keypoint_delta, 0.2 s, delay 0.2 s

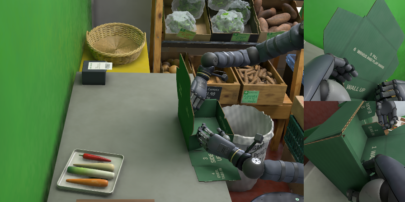R 208 917 1453, -50 87 -4, 6 -1 -100, 18, tips 15 42 124, 21 76 126, 4 73 125, -12 72 121, -28 78 109. L 268 862 1223, -15 12 98, 94 33 10, 49, tips 18 -16 125, 21 -80 125, 4 -80 125, -11 -85 122, -28 -84 109. Base. Camera 954, 3 52 85, 100 -5 0

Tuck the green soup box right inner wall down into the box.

R498500510504501457501496493t504531484i500492499m501485496r500499500l500498500 L499506500505501501496499500t497502500i500500500m500501500r498504500l500501500 B500500500
